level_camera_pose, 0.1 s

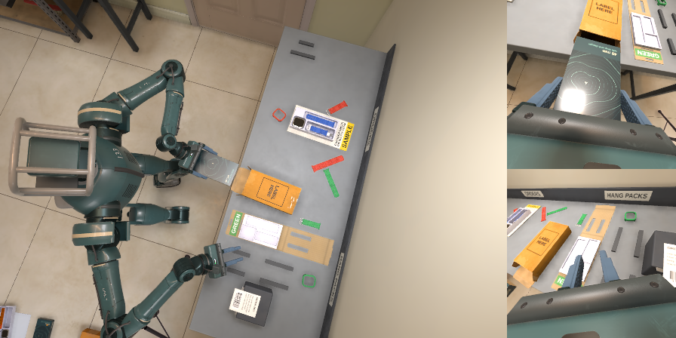R -56 1086 -119, 82 55 18, 22 -1 -98, 30. L -187 1173 234, 68 68 -28, -37 -1 -93, 100. Base. Camera 1243, 0 98 18, 100 0 0
R486772220582555518522499402030 L453793309568568472463499407100 B500500500

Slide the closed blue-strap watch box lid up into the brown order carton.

R493771229579557522528499404031 L458799306567569473463499407095
